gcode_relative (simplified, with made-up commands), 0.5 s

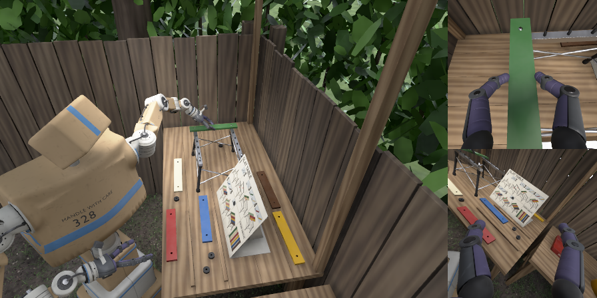R 273 3 292, 23 95 -22, 91 -13 39, 126, tips 0 -74 146, 0 74 147. L -74 873 231, 51 51 -69, 71 -70 0, 42, tips 0 29 146, 0 -30 146. Base. Camera 834 -286 1151, -46 65 -60, 81 58 1

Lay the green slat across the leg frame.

T2 G91 G1 X0.5 Y0.1 Z-8.3 A0.0 B0.0 C0.0 S27.6
